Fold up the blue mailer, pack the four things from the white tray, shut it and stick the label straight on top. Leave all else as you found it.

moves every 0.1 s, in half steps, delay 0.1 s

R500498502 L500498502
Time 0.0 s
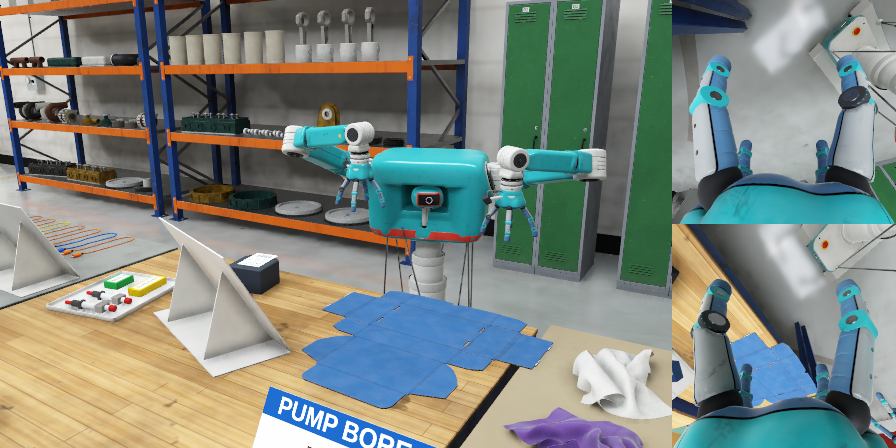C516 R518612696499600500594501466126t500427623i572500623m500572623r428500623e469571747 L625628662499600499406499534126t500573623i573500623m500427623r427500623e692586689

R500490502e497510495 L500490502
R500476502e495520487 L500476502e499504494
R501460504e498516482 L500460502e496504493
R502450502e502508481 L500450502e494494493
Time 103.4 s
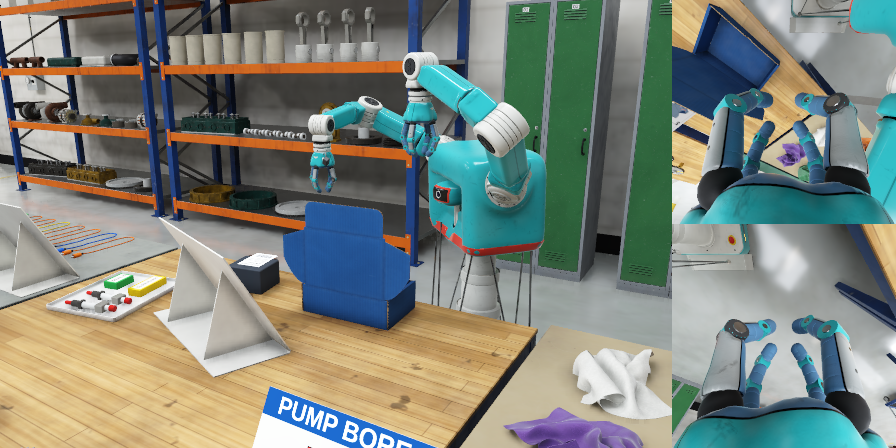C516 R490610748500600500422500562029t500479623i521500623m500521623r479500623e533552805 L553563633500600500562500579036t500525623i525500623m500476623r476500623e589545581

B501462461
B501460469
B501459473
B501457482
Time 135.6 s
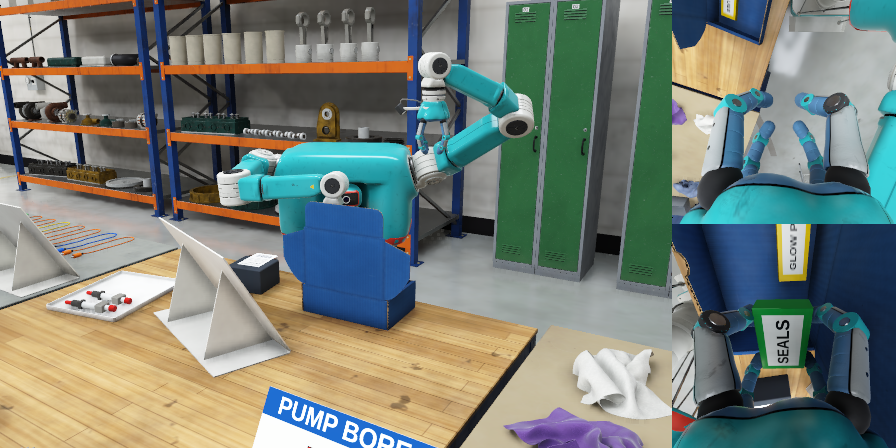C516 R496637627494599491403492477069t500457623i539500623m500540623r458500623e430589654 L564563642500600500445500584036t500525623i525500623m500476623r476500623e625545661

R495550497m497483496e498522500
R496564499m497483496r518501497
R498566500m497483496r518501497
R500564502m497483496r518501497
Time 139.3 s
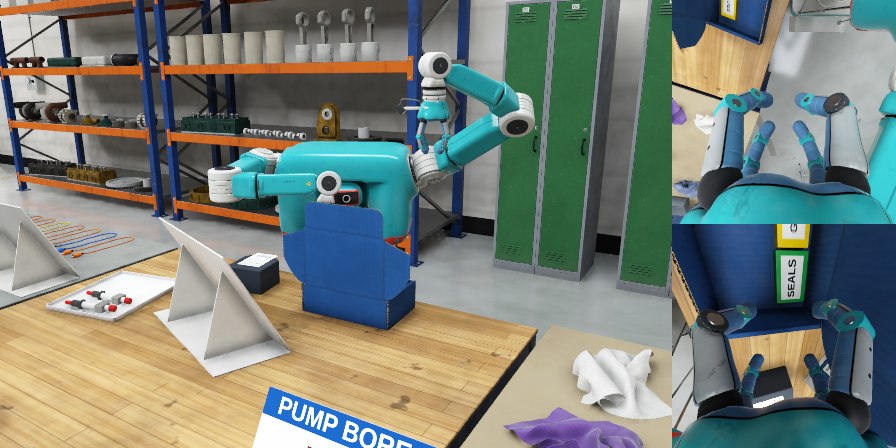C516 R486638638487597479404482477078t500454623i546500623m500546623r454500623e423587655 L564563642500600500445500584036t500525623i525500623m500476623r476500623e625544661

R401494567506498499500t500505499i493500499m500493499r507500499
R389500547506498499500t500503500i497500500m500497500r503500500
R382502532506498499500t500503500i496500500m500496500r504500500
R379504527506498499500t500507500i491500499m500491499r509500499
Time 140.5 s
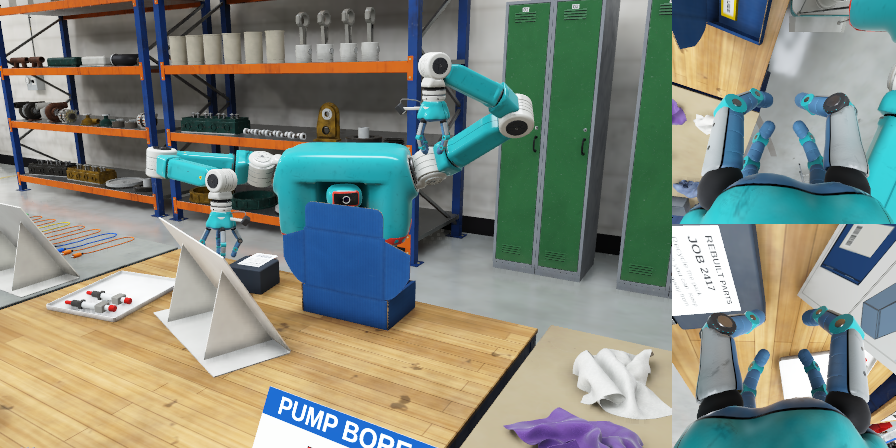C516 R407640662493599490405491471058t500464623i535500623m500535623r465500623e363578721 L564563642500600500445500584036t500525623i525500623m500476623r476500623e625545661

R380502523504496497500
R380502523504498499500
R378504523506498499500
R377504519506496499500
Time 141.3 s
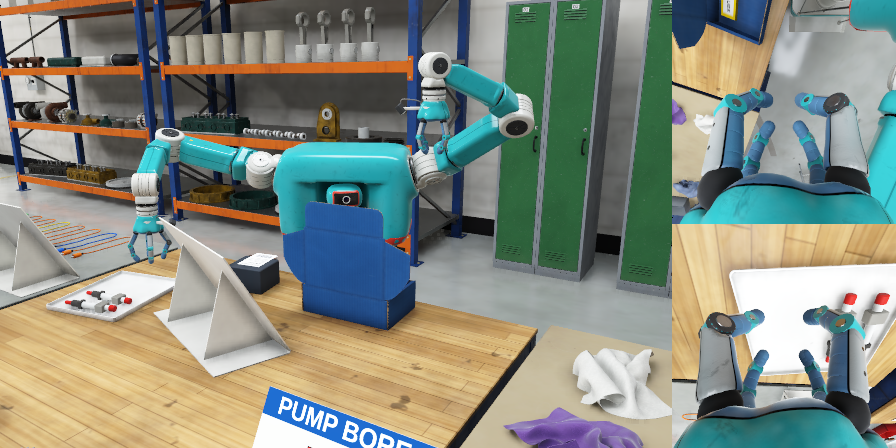C516 R358643667498600496406496467058t500464623i536500623m500535623r464500623e364571740 L564563642500600500445500584036t500525623i525500623m500476623r476500623e625545661

R406524431506496499500e490554412
R417520425504498501500e499554404
R424520428504498501500
R447514450
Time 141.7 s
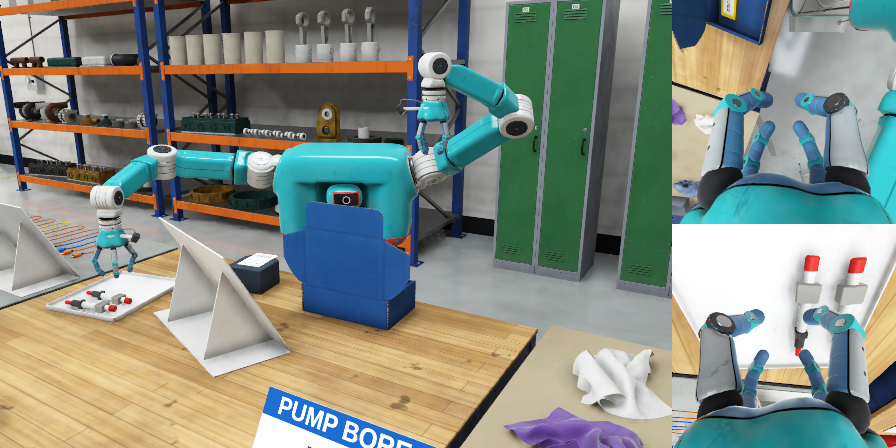C516 R338648652500600499406500465058t500464623i536500623m500535623r464500623e362582723 L564563642500600500445500584036t500525623i525500623m500476623r476500623e625545661

R479504478
hold
hold
R500504500
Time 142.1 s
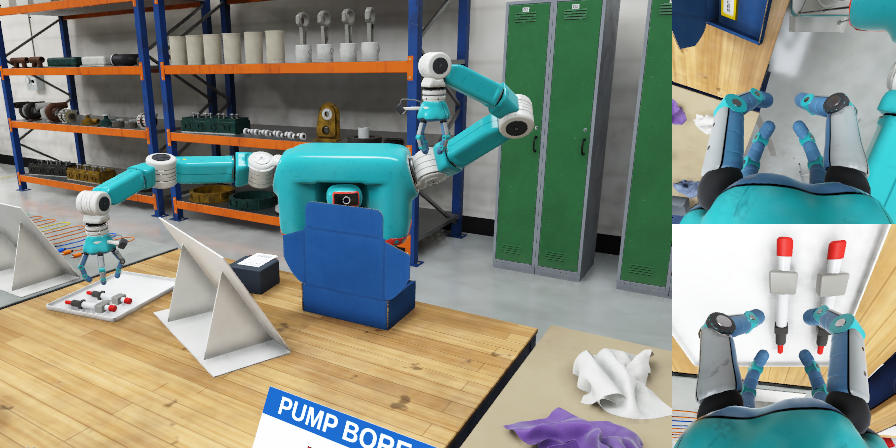C516 R333649648500600500407500464058t500464623i536500623m500535623r464500623e363587713 L564563642500600500445500584036t500525623i525500623m500476623r476500623e625545661

R497540505500506500500
R494572511500510500500
R494564511
R497536505
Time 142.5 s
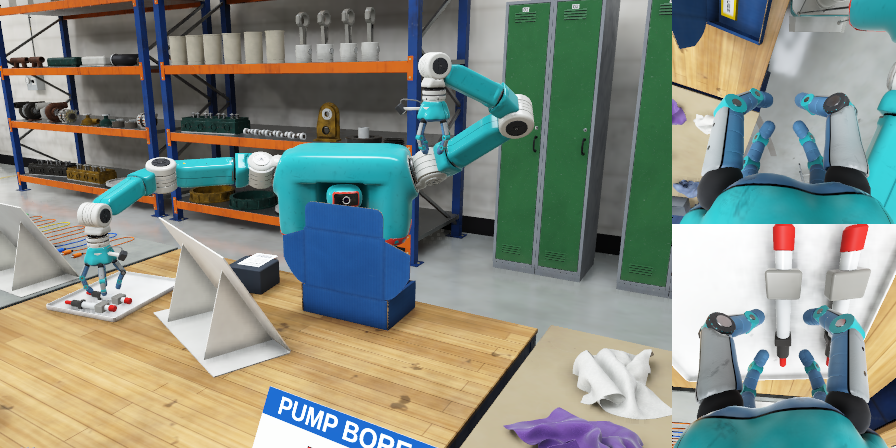C516 R332660649500600500405500468058t500464623i536500623m500535623r464500623e363590712 L564563642500600500445500584036t500525623i525500623m500476623r476500623e625545661

R502522500
R502520502
R500512502
hold
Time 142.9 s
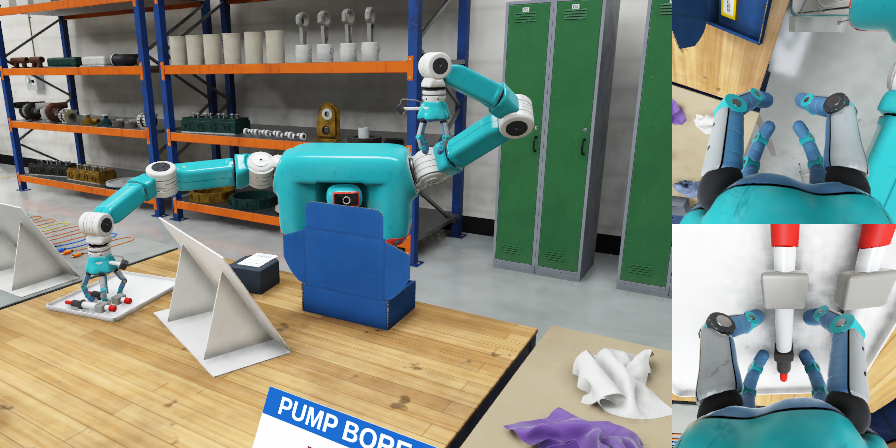C516 R332665649499600500405499468058t500464623i536500623m500535623r464500623e364594712 L565563642500600500445500584036t500525623i525500623m500476623r476500623e625545661

Rt500505500i495500500m500495500r505500500
hold
Rt500505500m500495500
Rt500505500i495500500m500495500r505500500
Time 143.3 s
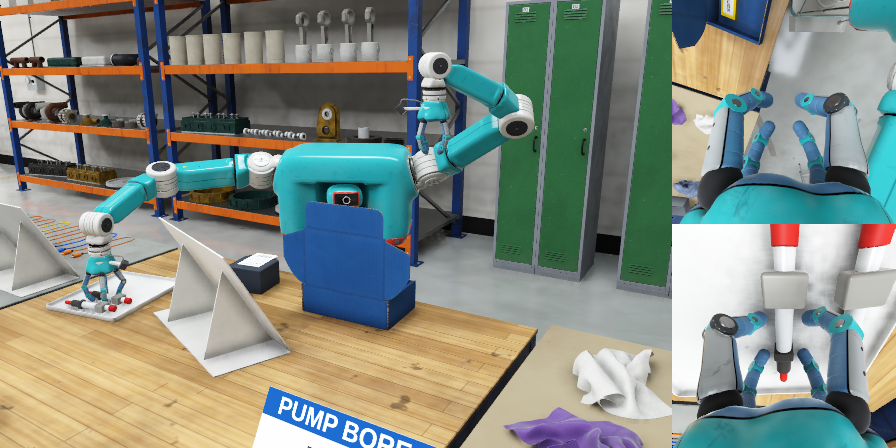C516 R332665649499600500405499468051t500468623i533500623m500532623r466500623e364594712 L565563642500600500445500584036t500525623i525500623m500476623r476500623e625545661

Rt500505500i495500500m500495500r505500500
Rt500505500i495500500m500495500r505500500
Rt500505500i495500500m500495500r505500500
Rt500505500i495500500m500495500r505500500
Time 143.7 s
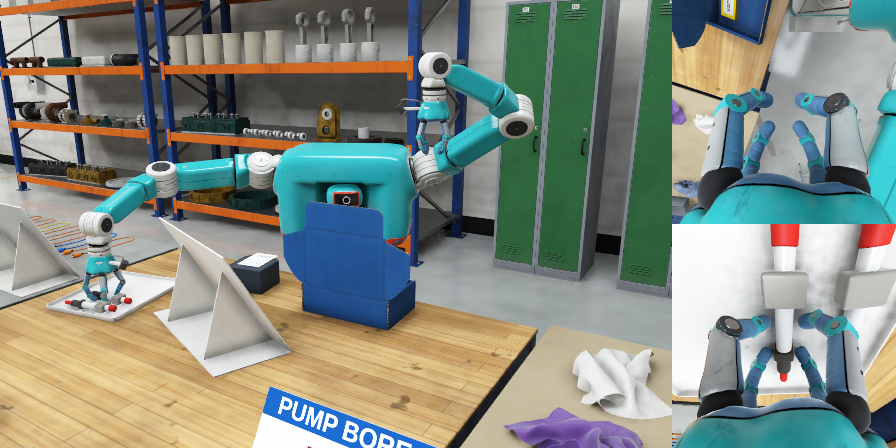C516 R332665649499600500405499468041t500473623i529500623m500527623r471500623e364594712 L565563642500600500445500584036t500525623i525500623m500476623r476500623e625545661

Rt500505500i495500500m500495500r505500500
Rt500505500i495500500m500495500r505500500
Rt500505500i495500500m500495500r504500500
Rt500505500i495500500m500499500r502500500
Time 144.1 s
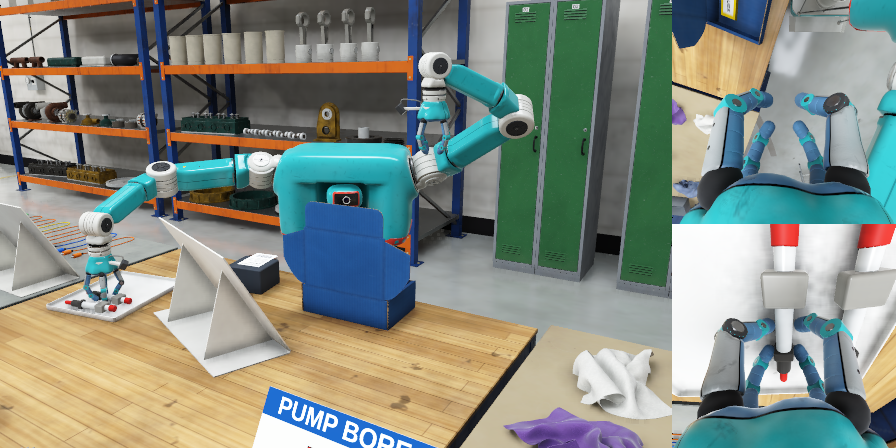C516 R332665649499600500405499468031t500479623i523500623m500523623r476500623e364594712 L565563642500600500445500584036t500525623i525500623m500476623r476500623e625545661

Rt500505500i495500500r499500500
Rt500499500i495500500
Rt500501500i499500500m500498500r501500500
Rt500505498i494500497m500492497r508500497
Rt500510496i489500494m500486494r515500494
Rt500512494i484500492m500482492r518500492
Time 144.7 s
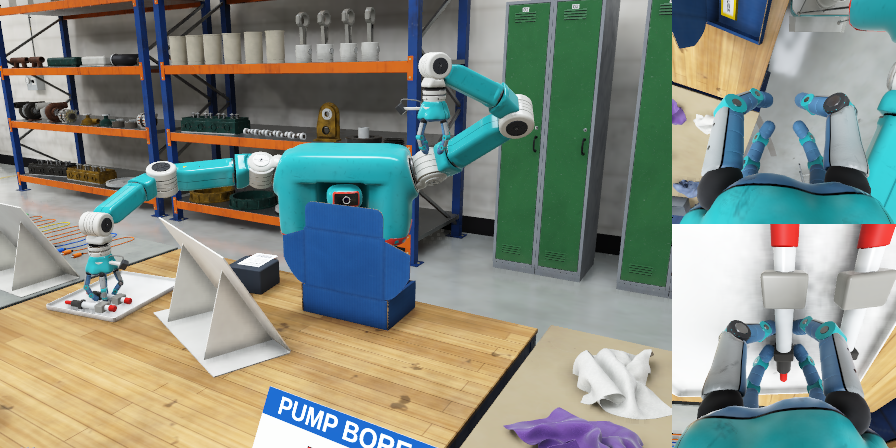C516 R332665649499600500405499468029t500481623i519500623m500523623r476500623e364594712 L565563642500600500445500584036t500525623i525500623m500476623r476500623e625545661

R498504502
Rr515500494
hold
hold
R503454504500502500500
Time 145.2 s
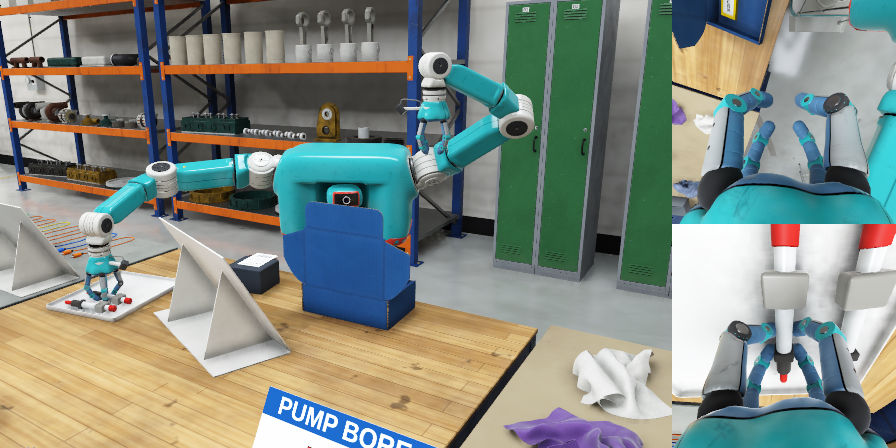C516 R332665649499600500405499468025t500483622i517500622m500521622r479500622e364594712 L565563642500600500445500584036t500525623i525500623m500476623r476500623e625545661

R513408505
R545398511
R581420524498502500500
R598444531
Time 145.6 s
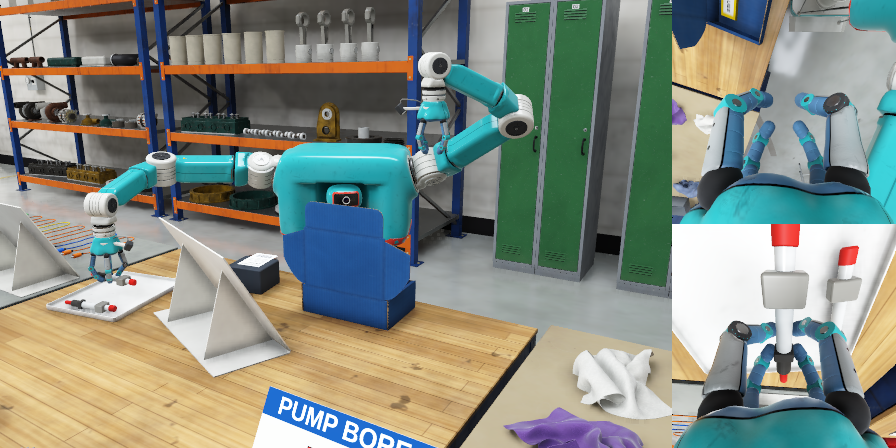C516 R339650651499600500405499469025t500483622i517500622m500521622r478500622e362586717 L564563642500600500445500584036t500525623i525500623m500476623r476500623e625545661

R605458534
R610464530498502498500
R612466528e504466532
R613466524e504472520
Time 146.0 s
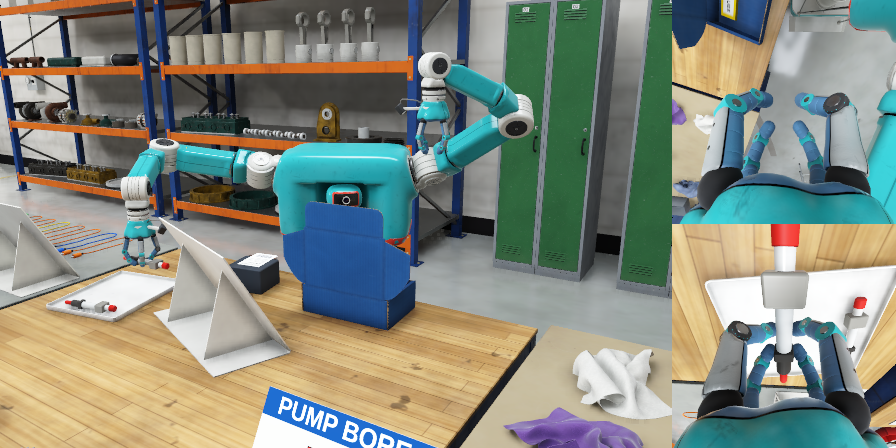C516 R362642658498600498404498471025t500483622i517500622m500521622r478500622e362577729 L564563642500600500445500584036t500525623i525500623m500476623r476500623e625545661

R614466519
R614468518500502498500
R613468516
R613466516
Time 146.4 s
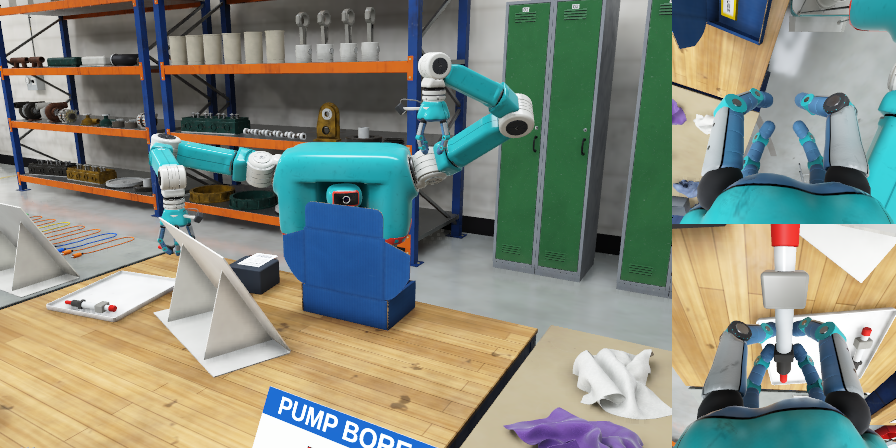C516 R386635662498600498404498472025t500483622i517500622m500521622r478500622e363573731 L564563642500600500445500584036t500525623i525500623m500476623r476500623e625545661

R613466514498502498500
R611468514
R613468514e510504429
R613474505500502500500e518508407
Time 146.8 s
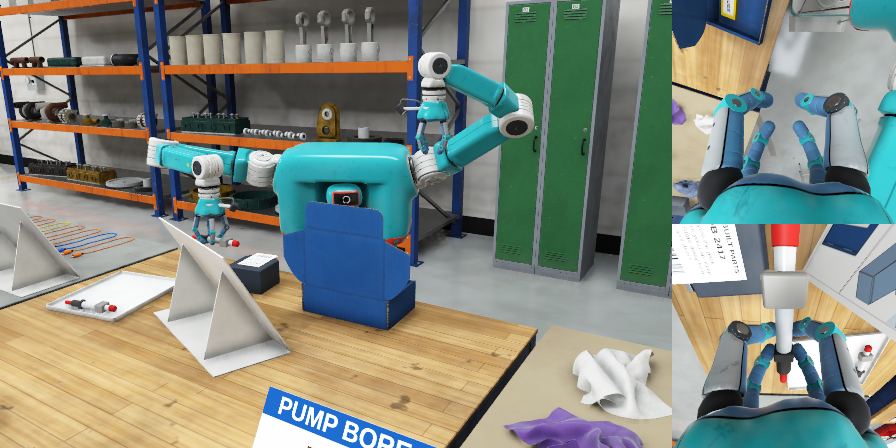C516 R411629665498600497404497472025t500483622i517500622m500521622r478500622e363574722 L564563642500600500445500584036t500525623i525500623m500476623r476500623e625545661

R613482495e530512388
R612492477500502498500e546516376
R609502463e558520376
R607510456e572520381
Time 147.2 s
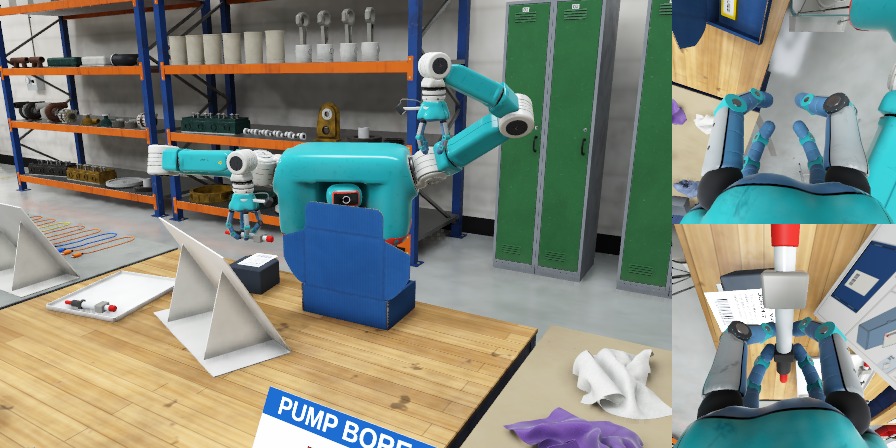C516 R436627661497600497404496473025t500483622i517500622m500521622r478500622e370576698 L564563642500600500445500584036t500525623i525500623m500476623r476500623e625545661

R605512454498502498500i486500493m499485493e584514393
R605512452
R605512452498502500500
R605512452
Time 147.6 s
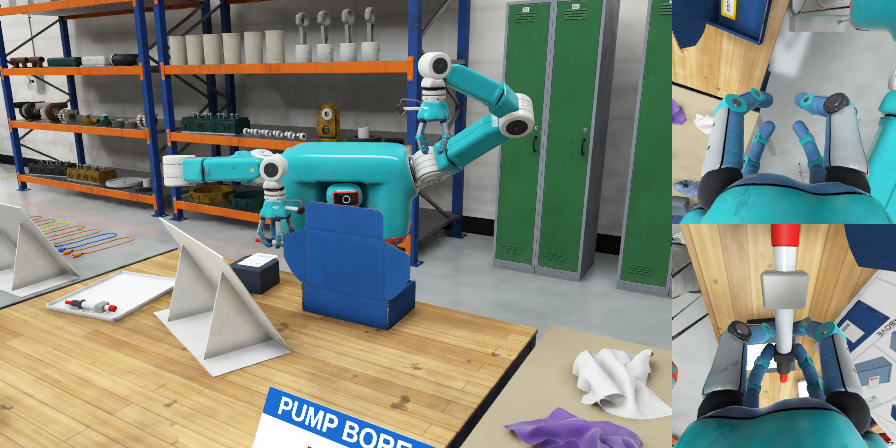C516 R459630651497600496403496475025t500483622i517500622m500521622r478500622e388580674 L564563642500600500445500584036t500525623i525500623m500476623r476500623e625545661

R603512452
R602512450498502498500
R602512450
R604512450
